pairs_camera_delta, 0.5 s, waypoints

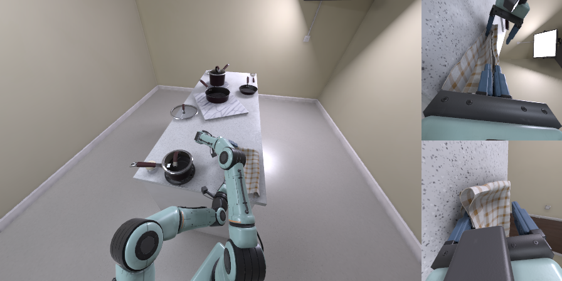R 134 58 909, 86 34 39, 51 -65 -57, 79. L 94 196 736, 33 -46 82, 36 -74 -57, 7. Camera 1623, 0 -72 -69

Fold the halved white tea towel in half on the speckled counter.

R: position x=+1 y=-6 z=+10 rotation rx=+0.0 ry=-0.2 rz=-0.1 grip=+1 | L: position x=+0 y=+4 z=+3 rotation rx=+0.0 ry=+0.0 rz=+0.1 grip=-7
